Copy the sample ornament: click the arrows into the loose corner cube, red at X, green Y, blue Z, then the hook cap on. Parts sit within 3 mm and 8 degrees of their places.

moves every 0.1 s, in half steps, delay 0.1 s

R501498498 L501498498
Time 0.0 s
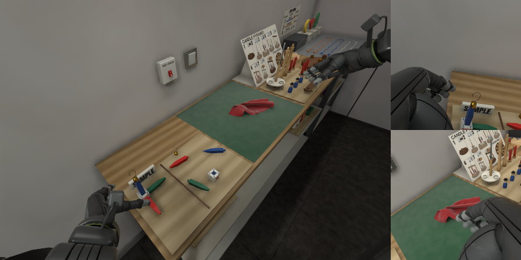C542 R579569373425567503525524594081t513490603i518589604m503590605r489590602l476588586e674564336 L455592299533568566592493461081t513510603i518411604m503411605r489410602l476412586e474558186

hold
Li501500500r500509501l500502501
Lm501500500r500536496l502520506
Li502500500m502500500r502554473l505545497
Lr502544457l506552473
Lr502521462l504533460
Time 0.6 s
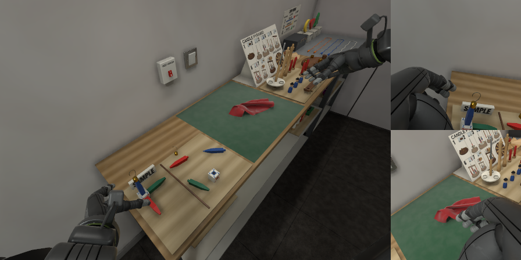C542 R579569373426567503525524594081t513490603i518589604m503590605r489590602l476588586e674564336 L455592299533568565592493461081t513510603i519411604m504411605r489446597l478434591e474558186

hold
Ll500500488
Lr500500498
Lr500500498l500500498
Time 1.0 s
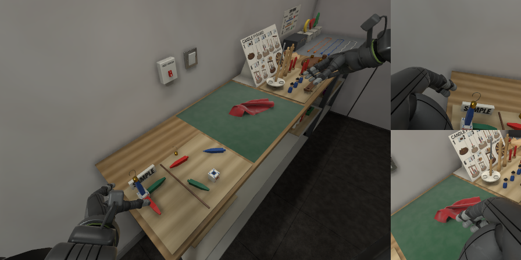C542 R579569373426567503525524594081t513490603i518589604m503590605r489590602l476588586e674564336 L455592299533568565592493461081t513511603i520411604m505411605r491467558l482468552e474558186

Ri501500500r500491501l500498501 Ll501500498
Rm501500500r500464495l502480506 Lr500500498
Ri502500500m502500500r502446473l505455497 Ll500500499
Rr502456456l506448473
Rl504467460 Lr500499499
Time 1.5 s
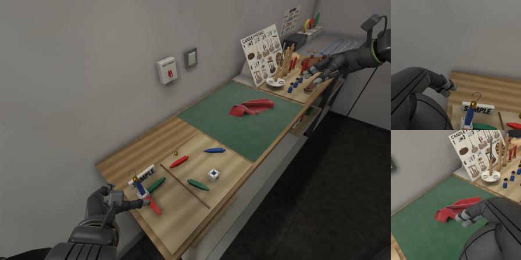C542 R579569373426567503525524594081t513490603i520589604m505590605r491536578l481543583e674564336 L455592299533568565592493461081t513511603i520411604m505411605r491467556l482468550e474558186

hold
Rl500500488
Rr500500498
R501496498r500501497l500500498 L501494498
R502484497r500501497l501500498e500484500 L501482498e500484500
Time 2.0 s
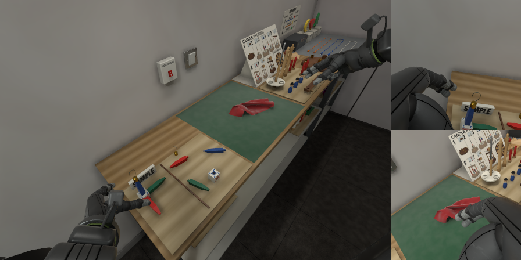C542 R579569373426567503525524594081t513489603i520589604m505590605r491533559l482532553e674564336 L455592299533568565592493461081t513511603i520411604m505411605r492466556l482468550e474557186

R502466497e500466500 L501466498e500466500
R502446497r500500499l500500499e500450500 L502448497e500452500
R501434498e497442501 L502436497e500446500
R501436498e497444501 L501436498e500446500
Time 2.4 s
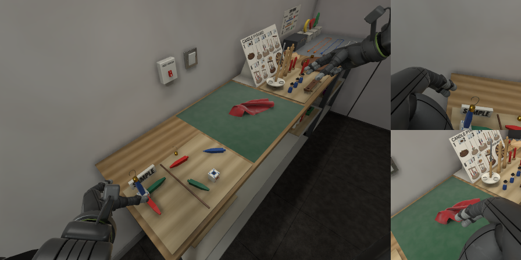C542 R579564373426567503525524594081t513489603i520589604m505590605r491534556l482532551e674560336 L455588299533568565592493461081t513511603i520411604m505411605r492466556l482468550e474553186

R501444498e499448502 L501442498e500448500
R503448499e500450500 L501446498e500448500
R503448499e500450500 L501448498e500448500
R503448499e500450500 L501448498e500450500
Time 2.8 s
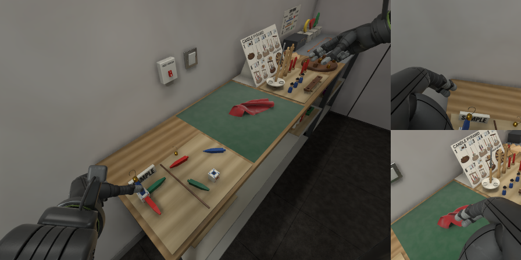C542 R579553373426567503525524594081t513489603i520589604m505590605r491533556l482532550e674548337 L455576299533568565592493461081t513511603i520411604m505411605r492466556l482468550e474542186

R502450497e500452500 L503450499e500452500
R501458498e501456498 L501458498e499454502
R501472498e504462498 L501472498e497460501
hold
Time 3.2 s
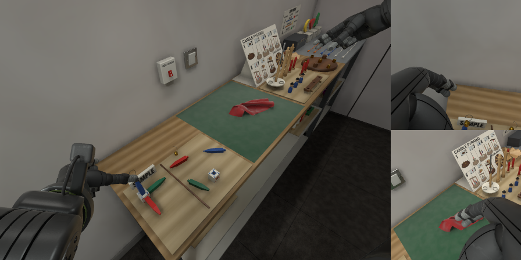C542 R579545373426567503525524594081t513489603i520589604m505590605r491533556l482532550e674540336 L455568299533568565592493461081t513511603i520411604m505411605r492466556l482468550e474534186

hold
hold
R502498497
hold
hold
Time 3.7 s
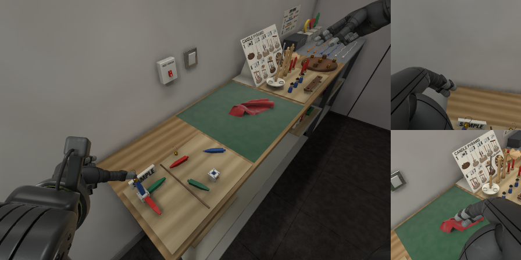C542 R579544373426567503525524594081t513489603i520589604m505590605r491533556l482532550e674539336 L455568299533568565592493461081t513511603i520411604m505411605r492466556l482468550e474533186

hold
L501500503499502502500
L497506517498506503500
L491514534497512508500
L484526556495518511500e441538553
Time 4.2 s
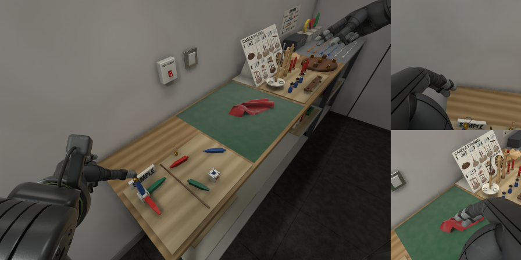C542 R579544373426567503525524594081t513489603i520589604m505590605r491533556l482532550e674539336 L454569301534569564591495458081t513511603i520411604m505411605r492466556l482468550e471534189

L483538577493524515500e427558572
L483552595491528518500
L490566611490530520500
L499578622490530520500
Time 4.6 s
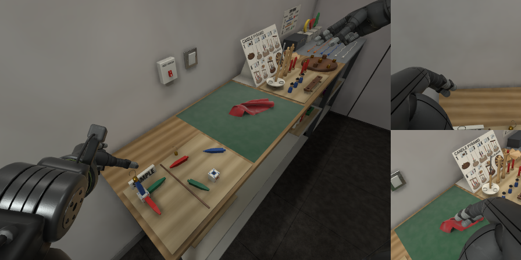C542 R579544373426567503525524594081t513489603i520589604m505590605r491533556l482532550e674539336 L451576314536575556584499446081t513511603i520411604m505411605r492466556l482468550e462541198

L513590631491530518500
L529600631490530515500
L543608628490530513500e482622642
L555608616488528511500e501616635
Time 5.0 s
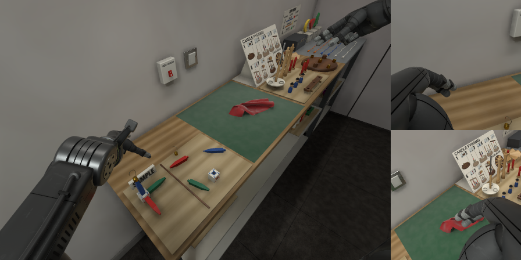C542 R579544373426567503525524594081t513489603i520589604m505590605r491533556l482532550e674539336 L454594338539582542571503430081t513511603i520411604m505411605r492466556l482468550e450564227

L560600601489524510500e517608621
L562588581491520506500e526592601
L556572561492516505500e529574579
L545552542493510503500e525554558
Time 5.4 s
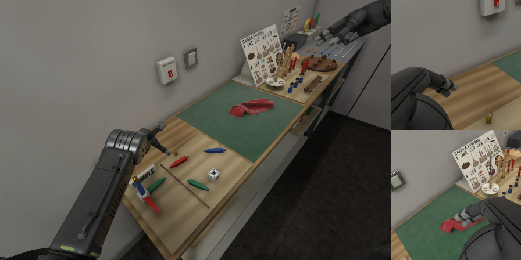C542 R579544373426567503525524594081t513489603i520589604m505590605r491533556l482532550e674539336 L463608352540585533562501421081t513511603i520411604m505411605r492466556l482468550e452577242

L528530522496506502500
hold
hold
L501500498
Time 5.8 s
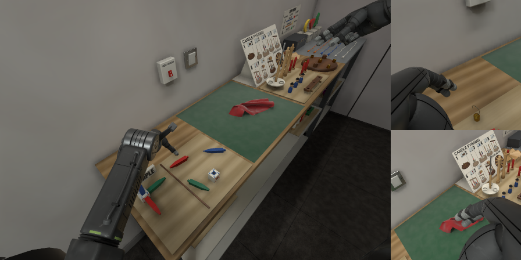C542 R579544373426567503525524594081t513489603i520589604m505590605r491533556l482532550e674539336 L468614356541587529559500419081t513511603i520411604m505411605r492466556l482468550e455584249

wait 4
L502496497
hold
hold
hold
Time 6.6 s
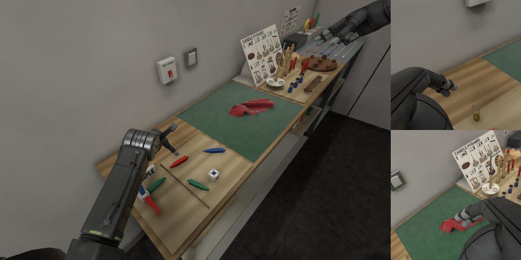C542 R579544373426567503525524594081t513489603i520589604m505590605r491533556l482532550e674539336 L468614356541587529559500419081t513511603i520411604m505411605r492466556l482468550e455584249

R498502496501496498500t500502501i500495501m500498500 L502510501t500498501i500505501m500502500
R493508496502490497500t500507501i500490501m500492500 L502524504t500493501i500510501m500508500
R486516496503482495500t500511501i500486501m500488500 L505548508t500489501i500514501m500512500
R480524495504474493500t500512501i500488500m500488500 L506570513t500488501i500512500m500512500
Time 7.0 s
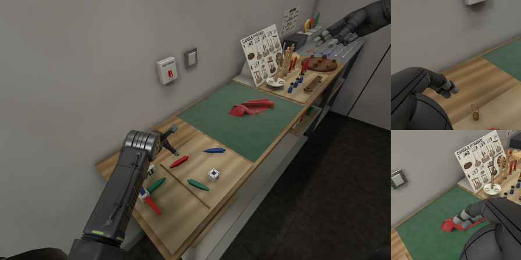C542 R578545373427568500520522595072t513496604i520579606m505582605r491533556l482532550e674540336 L468617357541587529559500419072t513504604i520421606m505418605r492466556l482468550e456586250

R472534492506466490500t500512500i500490500m500488500 L508584517t500488500i500511500m500512500
R466540491509460489500t500510500i500496500m500494500 L510586518t500489500i500511500m500512500
R462544488510456487500t500504500i500497500m500495500 L508570514t500489500i500511500m500512500
R461544487512454489500t500504500m500498500 L506550509t500489500i500505500m500510500
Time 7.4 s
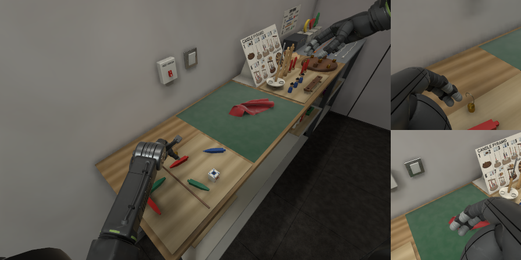C542 R572552371433573487500517598050t513508605i520570606m505572605r491533556l482532550e672541338 L469631360541587529558499419044t513490605i520435606m505433605r492466556l482468550e460592253

R461546487512454489500t501516498i500491499m500492498r500500498l501501498 L502526504t500496500i500504500m500505500
R461546487511454490500t500502500i500499500m500499500r500500499l501500500 Lt500497500m500503500
R459548486512454491500m500499500 Lt500500499m500501500
R458548488512454491500m500502501r500500501l500500501 Lt500491499i500505499m500505499r500500499l500499499
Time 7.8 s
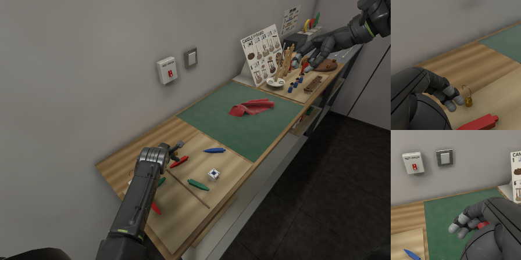C542 R566560369443578475474512596042t513513604i520567605m505568605r492533555l482533550e669544342 L469635361541587529559500419033t513485605i520439606m505439605r492466556l482468550e461593253

R456550487514456492500 Lt500498500i500501500m500501500r500500499l501500500
R456550487514456492500 Lt500494499i500503499m500503499
R457550485516456493500e469512523 Lt500502500i500498500m500498500r500500501
R457550485517454496500e465510523
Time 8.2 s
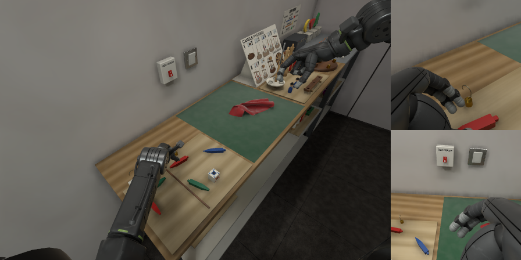C542 R559568367453583469453507588046t513510605i520568605m505569605r492533556l482533550e665545345 L469635361541587529559500419025t513479604i520442605m505441605r492466555l482467550e461593253

R457550485517454496500
R456552484517456496500
R456552484517456499500
R456552484516456501500
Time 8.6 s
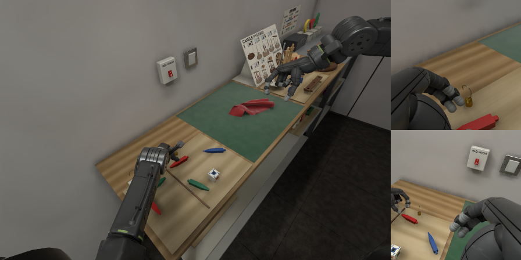C542 R551578364466587465428500570046t513510605i520568605m505569605r492533556l482533550e657548350 L469635361541587529559500419030t513482604i520440605m505439605r492466556l483468550e461593253

R456554484518456502500
R457554482518456502500
R455554481518454502500
R455554481517454503500
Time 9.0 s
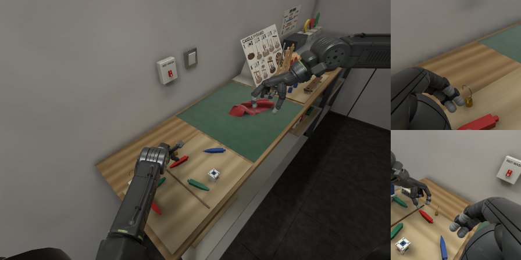C542 R544588362475591466413493548046t513510605i520568605m505569605r492533556l482533550e649554354 L469635361541587529559500419030t513482604i520440605m505439605r492466556l483468550e461593253

R454554483517454506500
R456554484516456508500
R457554482516456508500
R457554482516456508500
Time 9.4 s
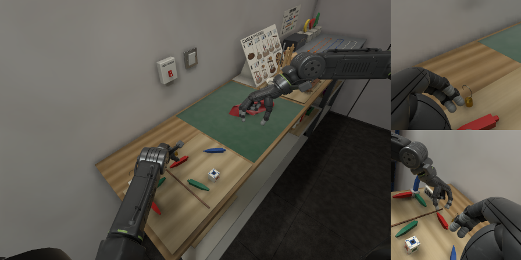C542 R536597360480593469403487522046t513510605i520568605m505569605r492533556l482533550e641561356 L469635361541587529559500419030t513482604i520440605m505439605r492466556l483468550e461593253

R457554482515456510500e442544506
R457554482514456511500e440548502
R457556482513456513500e439548500
R457556482513456513500
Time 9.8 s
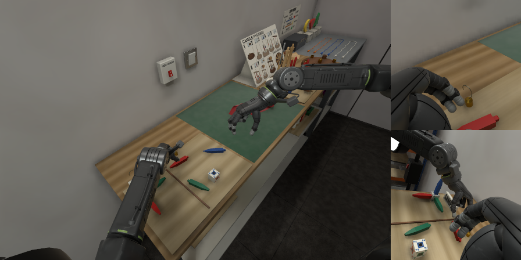C542 R528607357483594472402480494046t513510605i520568605m505569605r492533556l482533550e631568357 L469635361541587529559500419030t513482604i520440605m505439605r492466556l483468550e461593253

R457554482512456515500
R458554484512456515500
R458554484511456516500
R458554484511454516500
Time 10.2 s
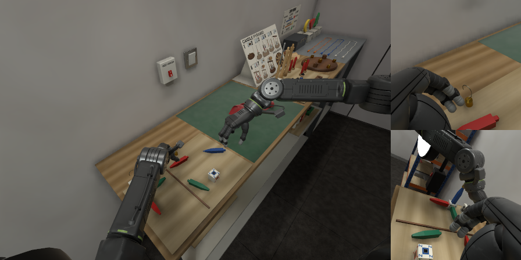C542 R520617355482595473409474468046t513510605i520568605m505569605r492533556l482533550e619577355 L469635361541587529559500419030t513482604i520440605m505439605r492466556l483468550e461593253

R458554484508454517500
R460552485508456517500
R465548485507460516500
R470542488505464515500
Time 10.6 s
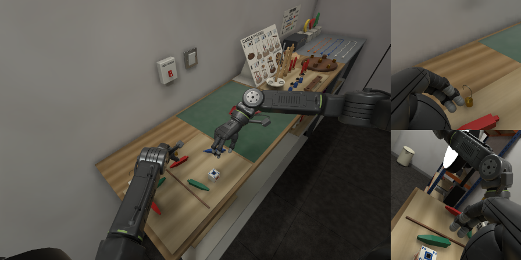C542 R513626353480594472424467444046t513510605i520568605m505569605r492533556l482533550e605584351 L469635361541587529559500419030t513482604i520440605m505439605r492466556l483468550e461593253

R478530491503474511500
R486520492502482508500
R494508494
hold
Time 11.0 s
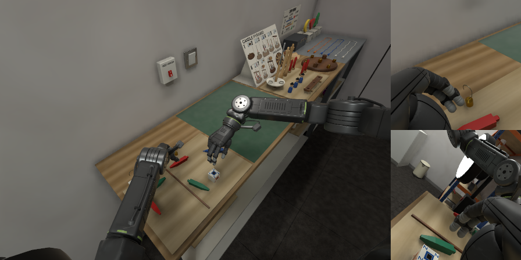C542 R509630351478593470434464434046t513510605i520568605m505569605r492533556l482533550e597586347 L469635361541587529559500419030t513482604i520440605m505439605r492466556l483468550e461593253

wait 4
R504498498
hold
R506498499
hold
hold
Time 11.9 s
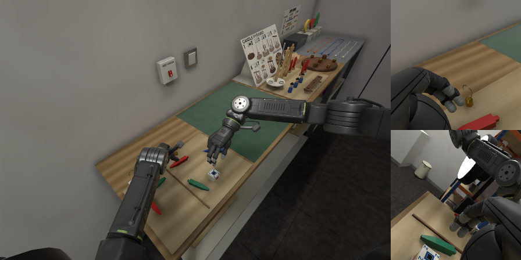C542 R510630351478593471434464434046t513510605i520568605m505569605r492533556l482533550e597586347 L469635361541587529559500419030t513482604i520440605m505439605r492466556l483468550e461593253

hold
R500506496500498500500 L503508502
R498516492 L503520507
R493532484 L503538511502500501500
R489546479 L502550515
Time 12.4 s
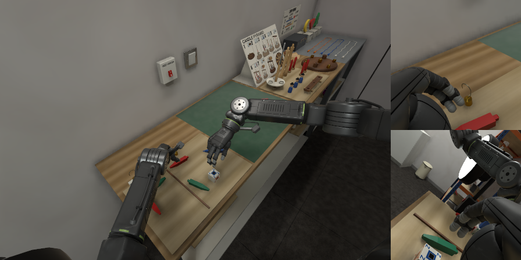C542 R509633350479593471434464434046t513510605i520568605m505569605r492533556l482533550e595587346 L469638362541586529559500419030t513482604i520440605m505439605r492466556l483468550e462595254

R488554478500498500500 L507556516
R488554481 L508552514
R492550486 L509540508
R496542488 L507526504
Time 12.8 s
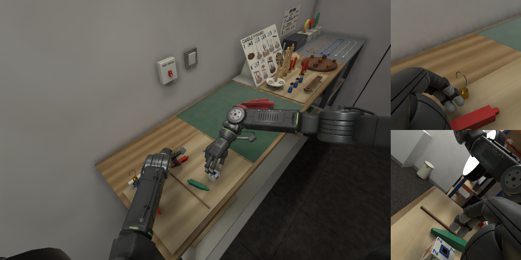C542 R506642347479593470435464433046t513510605i520568605m505569605r492533556l482533550e590591342 L470647365541586530558500419030t513482604i520440605m505439605r492466556l483468550e465598258

R500532493 L504514500
R503522495
R502512497
Lm500500501
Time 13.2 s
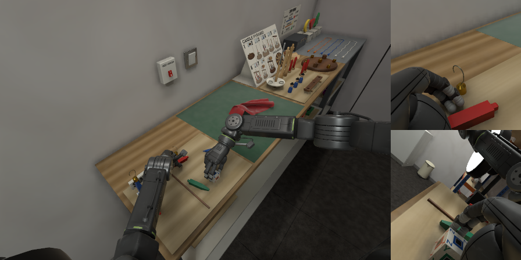C542 R506647347479593470435464433045t513511605i520568605m505569605r492533556l482533550e587592339 L470649365540586530559501419030t513482604i520440605m505439604r492466556l483468550e466599258

hold
hold
Rt499503500i500497500m500497500 Lt500498500i500502500m500502501
R502502497500502500500t499506500i500495500m500495500 Lt500496500i500504500m500504500
Rm500495500 Li500504500
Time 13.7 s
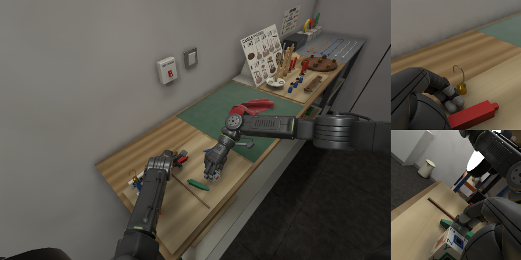C542 R506647347479593471435465433043t513512605i520567606m505567605r492533556l482533550e587592339 L470649365540587530559501419028t513481604i520441605m506440605r492466556l483468550e466599258

Ri500495500m500495500 Lt500496500i500504500m499505500
Rt500504500i500495500m500495500 Li500504500
Rt500504500i500494500m500495500 Lt500497500i500504500m499504500
Rt500499500i500499500m500497500 Lt500497500i500504500m500505500
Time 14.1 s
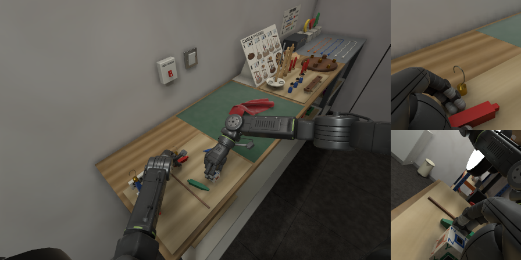C542 R506647347479593471434465433033t513516605i520562606m505562605r492533556l482533550e588592339 L470649365540586530559501419021t513477604i520445605m506442605r492466556l483468550e466599258

Rt500504499i500498499r500500499 L504502498t500497500i500504500
R504498498500502500500t501509498i500496499m500497499r500500498l500500498 L504500498t500497500i500504500m500505500
R506498499500506500500t501513497i499494498m500495498r500500497e514498508 L506496499t500501500i500501500m499505500
R507496497502516501500i499494499l501500498 L507488493i500499500m499505500
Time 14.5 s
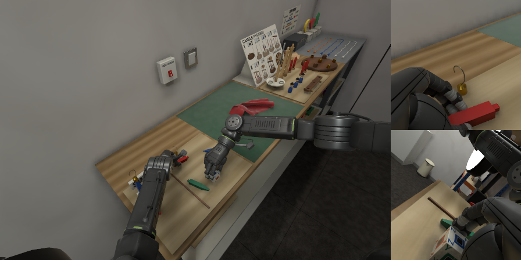C542 R506647346479593471434465434031t513517604i520561605m505561606r492533554l482533549e589592340 L470649365540586530559501419014t513475604i520449606m506447605r492466556l483468550e466599258

R509496494501526503500t501512498i499493499m500494498r500500498l501501498 L510480487500498500500i500499500m500505500
R511496490499538502500r500500498 L517470468500496500500m500505500e485490472
R511496490499544502500r500500498l500500498 L530466448500494500500t500498500i500502500m500501500
R512496489499546502500r500500498l500500498 L541470422500490500500t500493499i499504499m500501499r500500499l500500499
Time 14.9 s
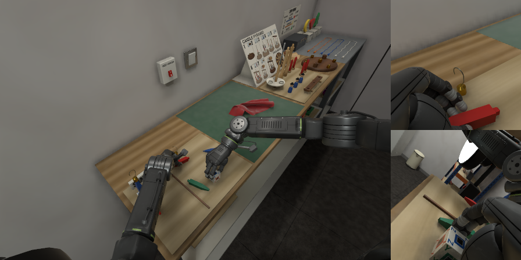C542 R506647346475594475426465443029t513518604i520560605m505560605r492533552l482534547e597594343 L471646363540587530560501420015t513477604i520448606m506451606r492466556l483468550e465599256

R512496489499548502500 L554476402500488500500t500488497i499506498m500503498r500500497l500500498
R511498490499548502500r500500498l500500498 L561480390500486500500t500488496m500505497
R511498490499548502500e548480521 L566484383500484500500t501488496i499506498m499507497l501500498
R511498490502546501500e534460528 L568488382500482500500t501489497r500500498l501500498
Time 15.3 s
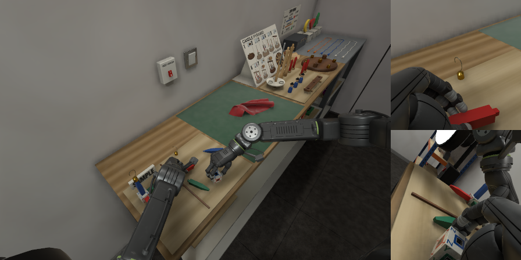C542 R508647345469594483412465469029t513518604i520560605m505560605r492533550l482534545e612595346 L480642346537587534566501425011t513474604i520450605m506451605r492466553l482467548e462598237

R511498490502546501500r500501499l500501499e524454529 L571492386498480499500r500500498
R510498487499542502500e525490509 L568500401498476499500r500500498l500500498
R508496484498540503500e533542478 L566508416499474497500
R507496485498540503500e536584449 L560514438501470498500t501488497r500500498l500500498
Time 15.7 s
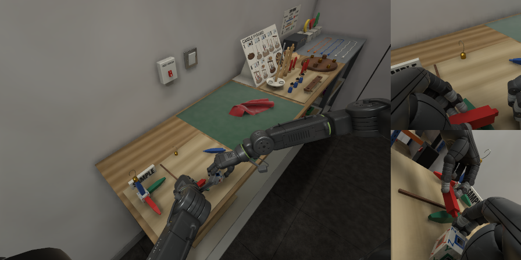C542 R509647344466594493407465493029t513518604i520560605m505560605r492534548l482534544e617592348 L491641328532587538575501434011t513475604i520451605m505451605r492467551l483467546e465599225

R508498491501546503500r500501499l500501499 L555522461500470500500
R509498496502548501500 L548526487500472500500
R511500497502550501500 L537526509500478500500r500499498l500499499e546554524
R509500496500550500500 L524522518500486500500t500491497i500504499m500505498
